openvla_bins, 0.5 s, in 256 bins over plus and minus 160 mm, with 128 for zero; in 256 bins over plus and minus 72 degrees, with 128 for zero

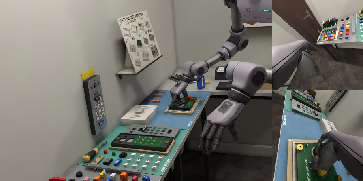R 250 85 1869, 11 95 30, -88 23 -42, 15, tips 15 25 108, 23 66 109, 5 45 63, -12 43 56, -28 40 51. L 257 159 1005, 11 95 30, 93 -21 31, 96, tips 15 12 123, 26 -105 124, 5 -106 125, -16 -106 122, -40 -102 103. Base. Camera 706, -11 -95 -30

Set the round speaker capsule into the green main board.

127 116 124 128 127 128 68 128 122 128 129 133 128 128 128 128 128 128 128 128 128 128 128 128 128 128 128 128 255 128 128 128 128 128 128 128 128 128 128 128 128 128 128 128 128 128 128
